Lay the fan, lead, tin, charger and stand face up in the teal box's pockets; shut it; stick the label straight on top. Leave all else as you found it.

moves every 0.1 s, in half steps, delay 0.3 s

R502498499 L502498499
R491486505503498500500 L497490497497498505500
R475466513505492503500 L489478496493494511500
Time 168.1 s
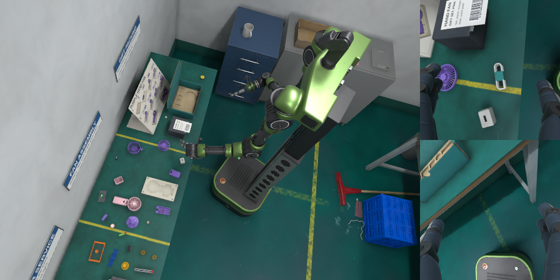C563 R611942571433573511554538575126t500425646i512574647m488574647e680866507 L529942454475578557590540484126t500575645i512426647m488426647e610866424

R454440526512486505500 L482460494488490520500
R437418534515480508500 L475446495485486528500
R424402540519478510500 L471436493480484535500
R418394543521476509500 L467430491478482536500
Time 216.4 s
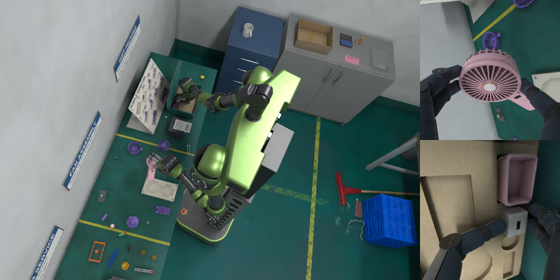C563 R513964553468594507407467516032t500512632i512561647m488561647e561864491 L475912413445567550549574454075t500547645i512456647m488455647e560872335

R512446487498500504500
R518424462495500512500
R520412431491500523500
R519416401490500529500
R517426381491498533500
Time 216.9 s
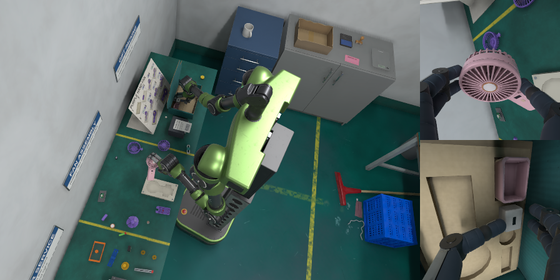C563 R514958551466594506408465516032t500511633i512561647m488561647e565868486 L475912413445567550549574454075t500547645i512456647m488455647e560872335

R517442368493498529500
R516454361493496526500
R515464357497494521500
R516472354499492517500
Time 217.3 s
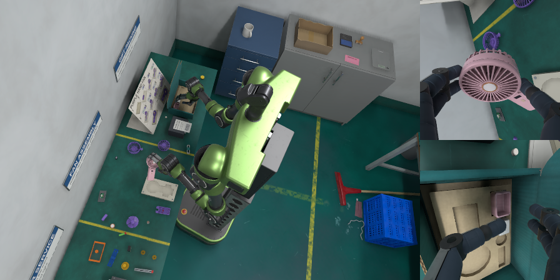C563 R516947538454589502413454518032t500511633i512561647m488561647e575874473 L475912413445567550549574454075t500547645i512456647m488455647e560872335

R518480354500492513500
R521488354502490509500
R525496356504490502500
R529504358506490495500
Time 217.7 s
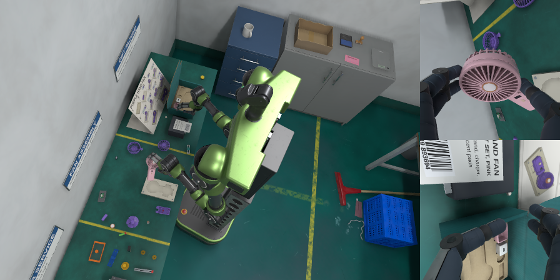C563 R518941513444583499418444515032t500511633i512561647m488561647e591877451 L475912413445567550549574454075t500547645i512456647m488455647e560872335

R535516361508488491500
R537528364507488486500
R541540372507488484500
R543550380507488481500
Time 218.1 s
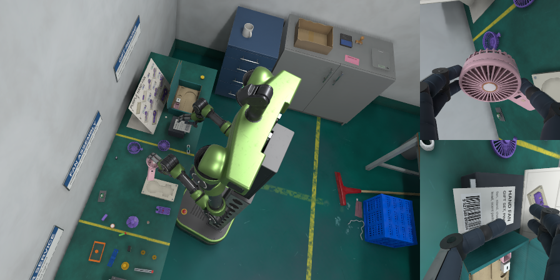C563 R522941491445583499417445509032t500511633i512561647m488561647e606874440 L475912413445567550549574454075t500547645i512456647m488455647e560872335

R543558393506488479500
R542560407505490478500
R538558424502492480500
R534552438501492483500
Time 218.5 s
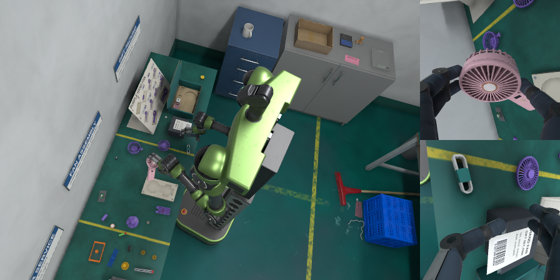C563 R528947473452588500412452503032t500511633i512561647m488561647e616872441 L475912413445567550549574454075t500547645i512456647m488455647e560872335

R523536459
hold
hold
hold
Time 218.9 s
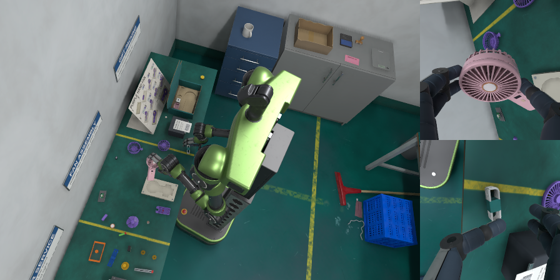C563 R534957461462592499408462497032t500511633i512561647m488561647e620871449 L475912413445567550549574454075t500547645i512456647m488455647e560872335

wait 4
R500500500
hold
hold
R500520500
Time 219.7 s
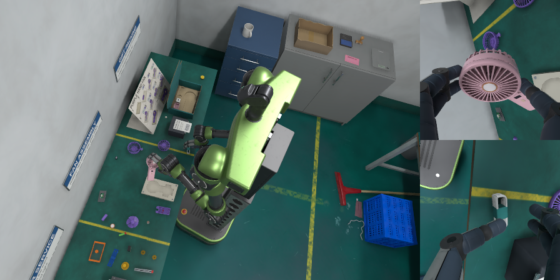C563 R534958460462593499407462497032t500511633i512561647m488561647e620871449 L475912413445567550549574454075t500547645i512456647m488455647e560872335

R500540500
R497550500500498500500
R493544501
R493528501
hold
R499504498
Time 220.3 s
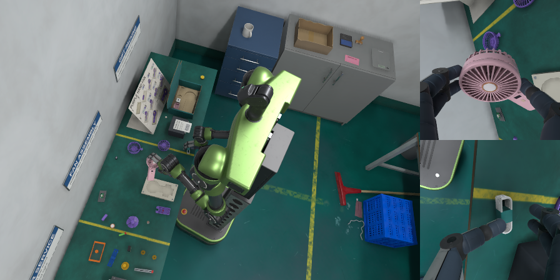C563 R534963460463593499407463497032t500511633i512561647m488561647e618872450 L475912413445567550549574454075t500547645i512456647m488455647e560872335

hold
hold
hold
Ri500495500m500496500
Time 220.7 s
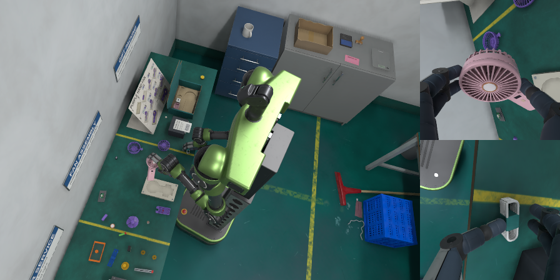C563 R533966460462593499407462496032t500511633i512561647m488561647e616873450 L475912413445567550549574454075t500547645i512456647m488455647e560872335

Ri500492501m500492501
Ri500492501
Ri500492501m500492501
Ri500492501m500492501
Ri500492501m500492501
Ri500492500m500492500
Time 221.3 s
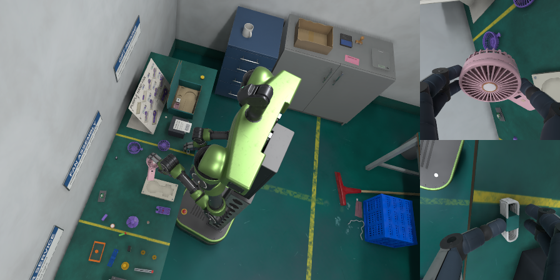C563 R533966460462593499407462496026t500511633i512555647m488555648e616873450 L475912413445567550549574454075t500547645i512456647m488455647e560872335

Ri500492500m500492500
Ri500493500m500493500
Ri500493500m500493500
Rt500501499i500493500m500493500
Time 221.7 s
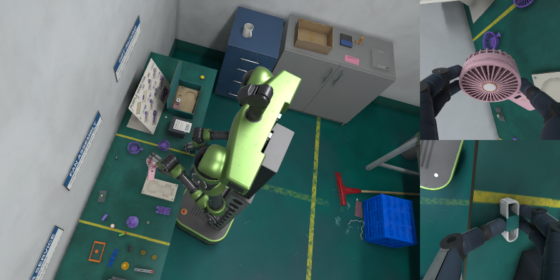C563 R533966460462593499407462496016t500511633i512544648m488544648e616873450 L475912413445567550549574454075t500547645i512456647m488455647e560872335

Rt500502498
Rt500503497
hold
R503496500t500503497
R503472500
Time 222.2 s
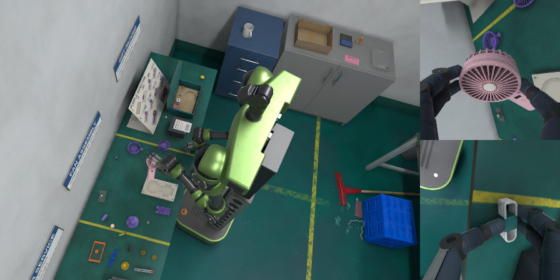C563 R533966460462593499407462496012t500511633i512541648m488541649e616873450 L475912413445567550549574454075t500547645i512456647m488455647e560872335

R498442501500502503500
R491416505502508514500
R488406510503516526500
R479404518504522536500
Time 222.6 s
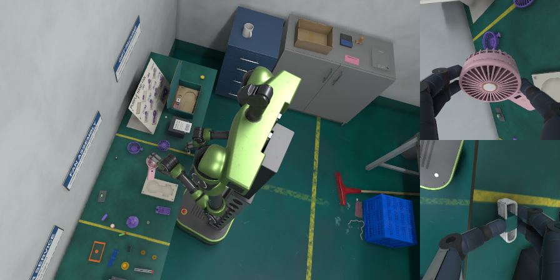C563 R533964460462593499407462496012t500511632i512541648m488541649e617872450 L475912413445567550549574454075t500547645i512456647m488455647e560872335

R470406523503524541500
R461410528503524541500
R458414530503524541500
R458420530504524539500
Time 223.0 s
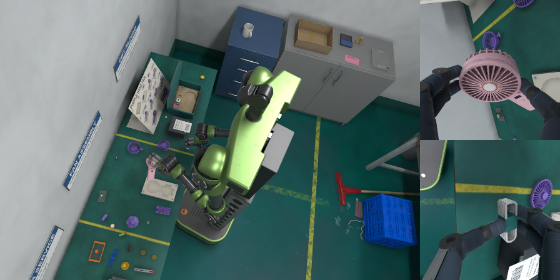C563 R530948462448586504414448504012t500511632i512541648m488541649e626869448 L475912413445567550549574454075t500547645i512456647m488455647e560872335

R462430527503520534500
R474452519502514524500
hold
R494488505
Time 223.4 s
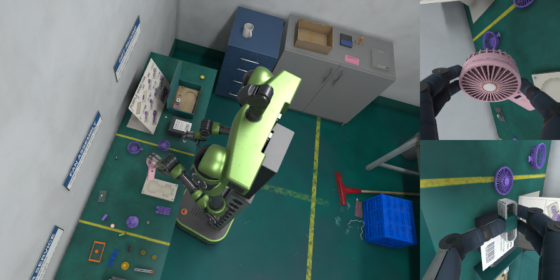C563 R524937466434574512427433512012t500511632i512541648m488541649e630867445 L475912413445567550549574454075t500547645i512456647m488455647e560872335

R498496501
hold
hold
hold
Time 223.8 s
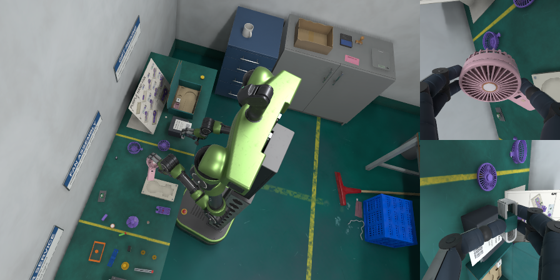C563 R521932468429569516433427515012t500511632i512541648m488541649e632866444 L475912413445567550549574454075t500547645i512456647m488455647e560872335

B500498501
B499492503
B498485506
B497479509
B496474511
B495468513
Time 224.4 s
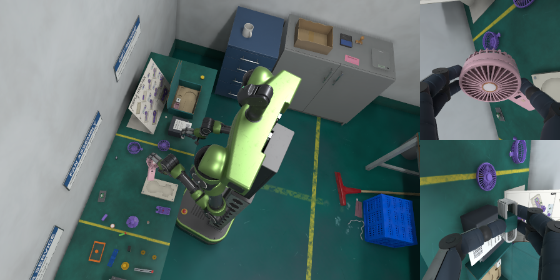C563 R522932469429569516433428514012t500511632i512541648m488541649e633866447 L476912413445567550549574455075t500547645i512456647m488455647e563872337

B494462515
B494457518
B494453520
B493448522
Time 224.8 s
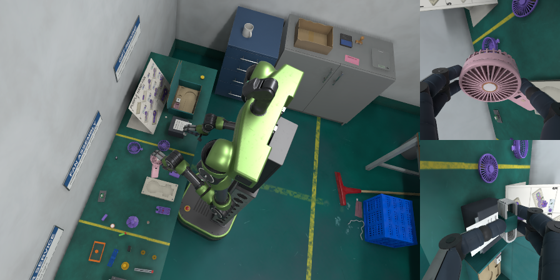C563 R526932476429569513432427512012t500511632i512541648m488541649e637866455 L482912419444567548551574456075t500547645i512456647m488455647e569872344

B492444523
B492440524
B492437526
B492434527
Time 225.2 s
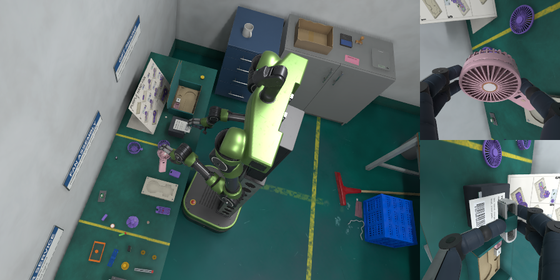C563 R533932491428569509432428508012t500511632i512541648m488541649e647866481 L493912431441567545553574460075t500547645i512456647m488455647e588872365

B491432528
B491431529
B491429530
B491428530
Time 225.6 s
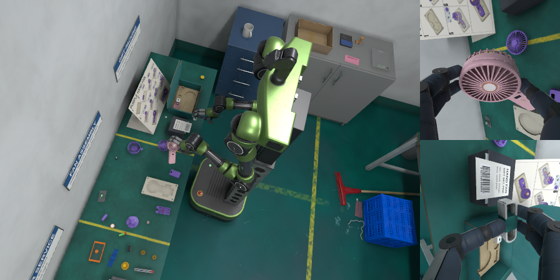C563 R542932509427569503431427503012t500511632i512541648m488541649e656866509 L506912447437567540556574464075t500547645i512456647m488455647e606872388

B491428529
B491429529
B491429529
B491430529
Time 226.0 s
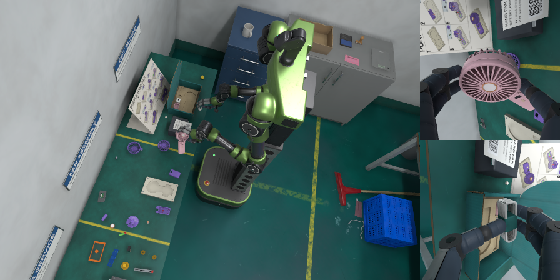C563 R549932531427569497431427497012t500511632i512541648m488541649e663866540 L519912465434567534559574469075t500547645i512456647m488455647e623872416

B491432528
B492435527
B492438526
B492441525
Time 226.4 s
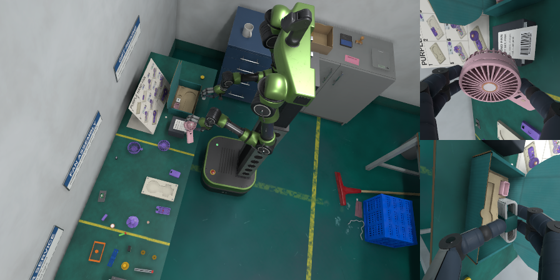C563 R554932550428569491432427492012t500511632i512541648m488541649e666866564 L529912482432567529561574473075t500547645i512456647m488455647e635872437

B492444523
B493449521
B494454519
B495458517
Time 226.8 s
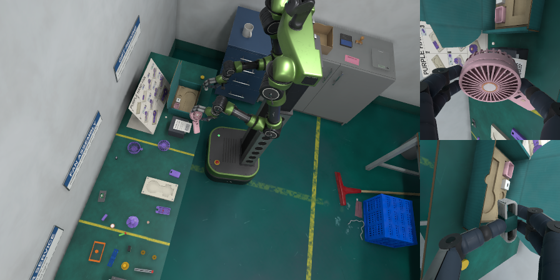C563 R557932572429569485433427486012t500511632i512541648m488541649e668866598 L538912502429567523563574479075t500547645i512456647m488455647e649872469

B495463515
B495469513
B496475511
B497480508
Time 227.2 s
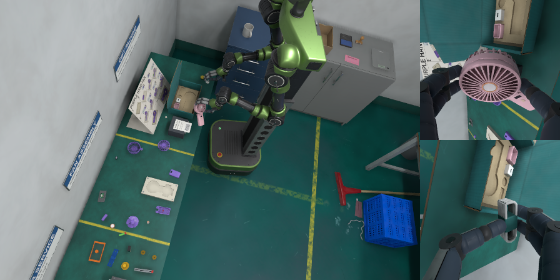C563 R558932587430569481434427482012t500511632i512541648m488541649e668866618 L543912516428567519564574482075t500547645i512456647m488455647e655872488

B498486506
B499492503
hold
hold
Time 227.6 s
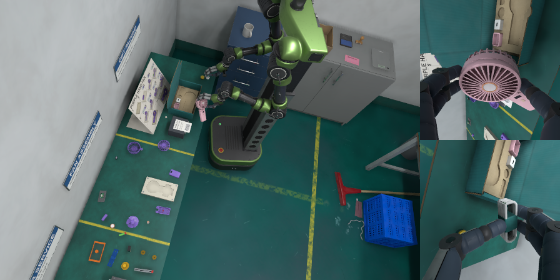C563 R559932594430569479434427480012t500511632i512541648m488541649e667866627 L546912523428567517565574484075t500547645i512456647m488455647e658872497

hold
hold
hold
hold
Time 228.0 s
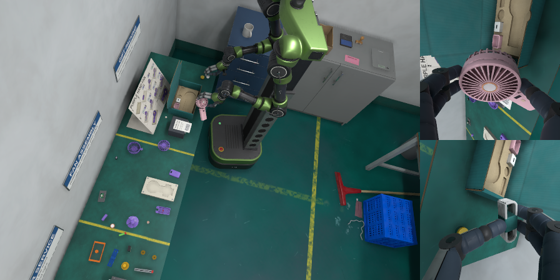C563 R559932595431569479434427480012t500511632i512541648m488541649e667866628 L546912524428567517565574484075t500547645i512456647m488455647e658872498

R474510488497508497500
R447520471498516494500
R412532451497526490500
R392540437496532485500
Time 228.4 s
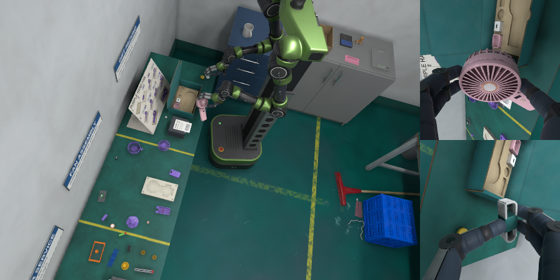C563 R559932595431569479434427480012t500511632i512541648m488541649e666866628 L546912524428567517565574484075t500547645i512456647m488455647e658872497

R380544429494538484500
R374546425496540483500
R377550431496542480500
R382556440495542478500
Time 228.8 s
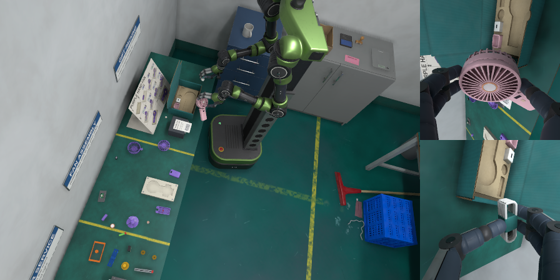C563 R546937588432572487428431491012t500511632i512541648m488541649e647874624 L546912524428567517565574484075t500547645i512456647m488455647e658872498

R397564458495540478500
R417572476496536480500
R441576492497526484500
R463574500
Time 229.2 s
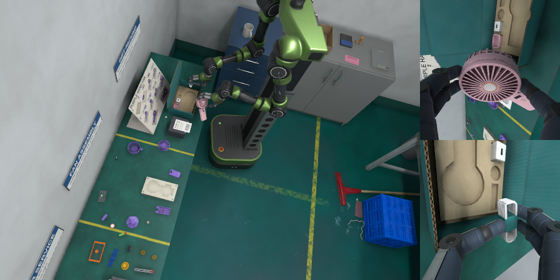C563 R527946578438579500422439509012t500511632i512541648m488541649e622877613 L546912524428567517565574484075t500547645i512456647m488455647e658872497

R483554504499508496500
R494530502
hold
hold
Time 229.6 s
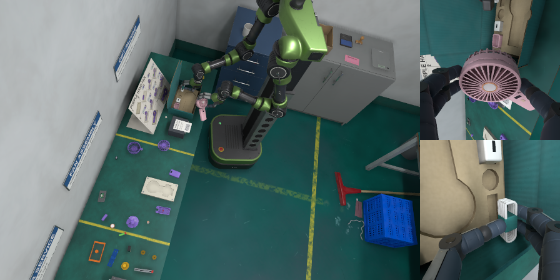C563 R517958576446584507419446521012t500511632i512541648m488541649e608875608 L546912523428567517565574484075t500547645i512456647m488455647e658872497

hold
hold
R500500500
R500504500
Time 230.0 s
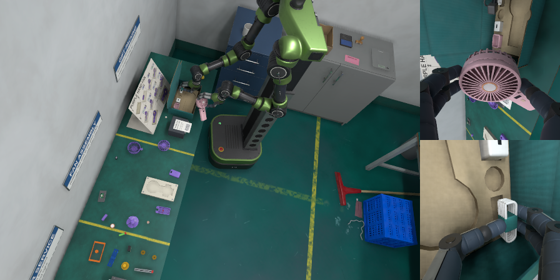C563 R516960576446584507419446522012t500511632i512541648m488541649e607875607 L546912524428567517565574484075t500547645i512456647m488455647e658872497

R497508500
R497510500500502500500
R499510498
R500508500
R504508502
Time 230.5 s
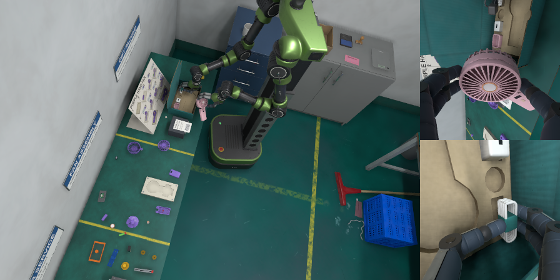C563 R516961576446584507419446522012t500511632i512541648m488541649e606874607 L546912524428567517565574484075t500547645i512456647m488455647e658872497

R508508504
R508508504499500496500
R505504503501500489500
R501502502502500477500
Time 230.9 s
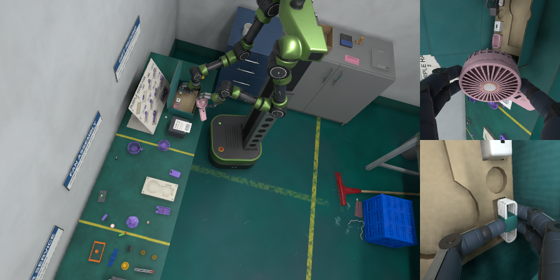C563 R516963576446584508419446523012t500511632i512541648m488541649e606874607 L546912524428567517565574484075t500547645i512456647m488455647e658872497

R497498500504500471500
R497498500504500471500
R497498500503500479500
hold
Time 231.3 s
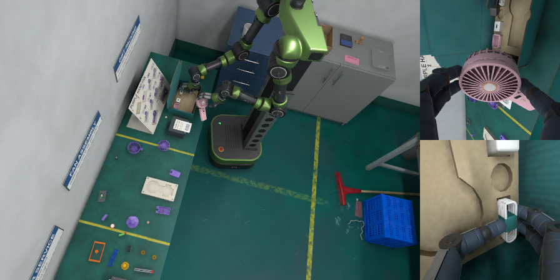C563 R516964576454588508415453522012t500511632i512541648m488541649e601873605 L546912524428567517565574484075t500547645i512456647m488455647e658872497

Rt500501502
Rt500502501m500496500
hold
Rt500503499
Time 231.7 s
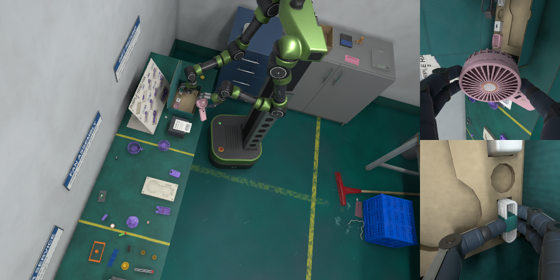C563 R516964576462592510411461522012t500511633i512541648m488541649e596871603 L546912523428567517565574484075t500547645i512456647m488455647e658872497

R501500502t500503498i500508500m500508500
Rt500504497
Rt500503497i500508500m500508500
Rt500500498
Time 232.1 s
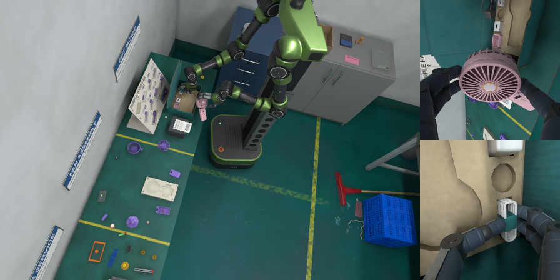C563 R516964576462592510411461522014t500512634i512543649m488543649e596871603 L546912524428567517565574484075t500547645i512456647m488455647e658872497

Rt500497500i500501500m500501500
Rt500496501i500498500m500498500
Rt500497502
Rt500499502
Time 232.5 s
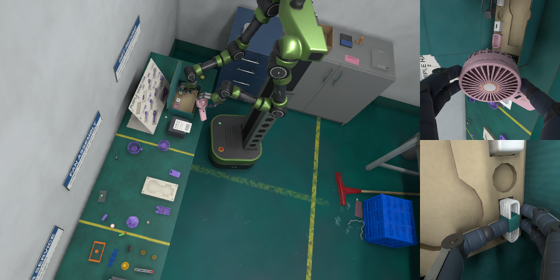C563 R516964576462592510411461522019t500513631i512550649m488550649e595871603 L546912524428567517565574484075t500547645i512456647m488455647e658872497

Rt500501501
hold
hold
hold
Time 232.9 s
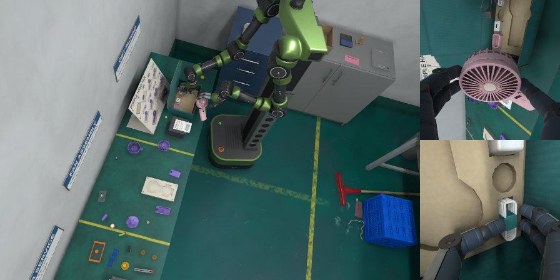C563 R516964576462592510411461522020t500511633i512548649m488548649e595871603 L546912524428567517565574484075t500547645i512456647m488455647e658872497

hold
R504498502
hold
hold
Ri500501499m500501499
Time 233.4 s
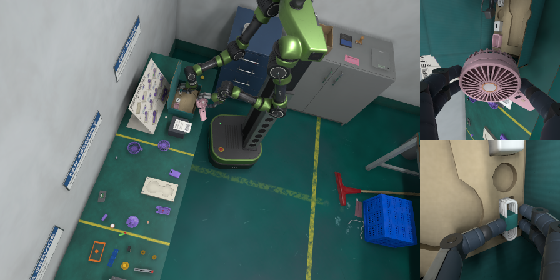C563 R516964576462592510411461522019t500512633i512548649m488548649e596871603 L546912524428567517565574484075t500547645i512456647m488455647e658872497

Ri500502499m500502499
Ri500502499m500503499
Ri500501499m500501499
R503494500
R508470501i500500499m500500499
R518440503501498504500m500499499
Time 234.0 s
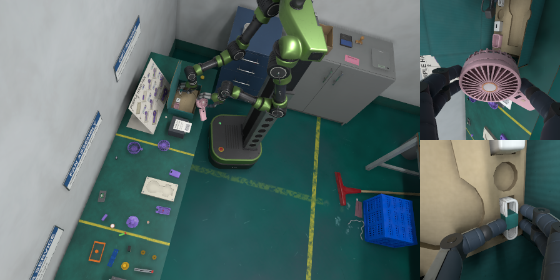C563 R516964576462592510411461522021t500512633i512549648m488550648e596871604 L546912524428567517565574484075t500547645i512456647m488455647e658872497

R538414518503492510500
R561402538504486517500
R581412562505480522500
R596434584505478522500
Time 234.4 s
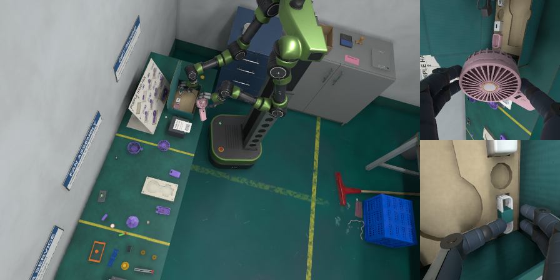C563 R517959576461592510411460521020t500512633i512549647m488549647e598872604 L546912523428567517565574484075t500547645i512456647m488455647e658872497

R605466600503478513500
R607494606502480506500
R606518607500480494500
R603536601500482487500
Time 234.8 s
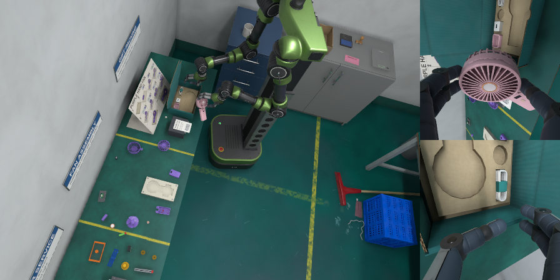C563 R531945587450587507414450510020t500512633i512549647m488549647e624877615 L546912524428567517565574484075t500547645i512456647m488455647e658872497

R596546592499484480500
R587550581499488477500
R574550566499490477500
R561546554500494479500
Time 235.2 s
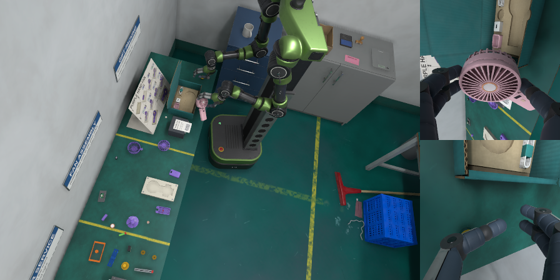C563 R547950604454589501411454501020t500512633i512549647m488549647e640875617 L546912524428567517565574484075t500547645i512456647m488455647e658872498

R540532535501496486500
R521518519501498492500
hold
R504502502
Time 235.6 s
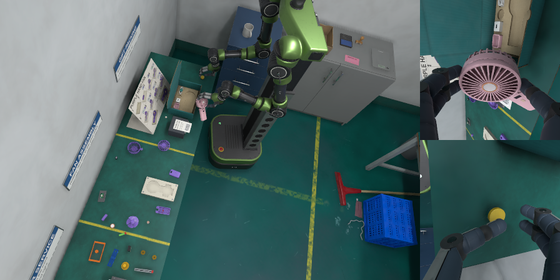C563 R556956612464593499407464498020t500512633i512549647m488549647e643875616 L546912524428567517565574484075t500547645i512456647m488455647e658872498

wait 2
Ri500506500m500506500
hold
Ri500506500m500506500
Ri500504500m500505500
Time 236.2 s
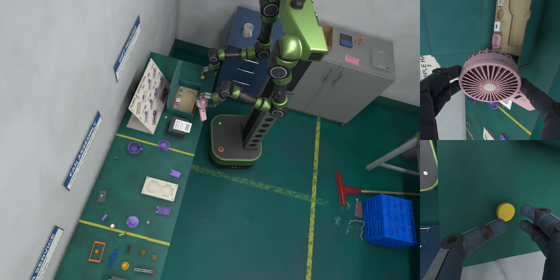C563 R558958614466594499406466497021t500512633i512551647m488550647e643875615 L546912524428567517565574484075t500547645i512456647m488455647e658872498

Ri500504500m500504500
Rm500504500
Ri500502500
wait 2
R502520499
R502540499
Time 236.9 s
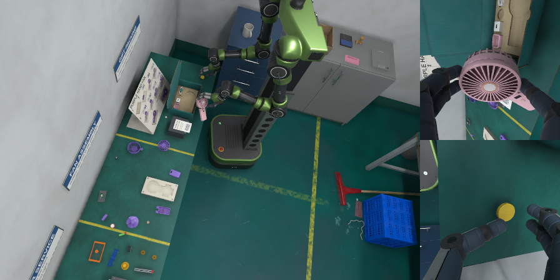C563 R558958614466594499406466497030t500512633i512559647m488559647e643875615 L546912524428567517565574484075t500547645i512456647m488455647e658872498

R497548497
R494542500
R494528500
hold
hold
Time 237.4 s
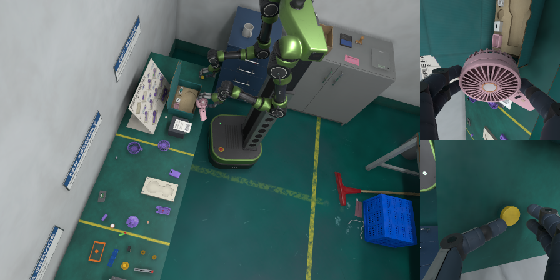C563 R558963614466594499406466497030t500512633i512559647m488559647e641875615 L546912524428567517565574484075t500547645i512456647m488455647e658872498

hold
hold
Ri500494501m500495501
Ri500492501m500492501
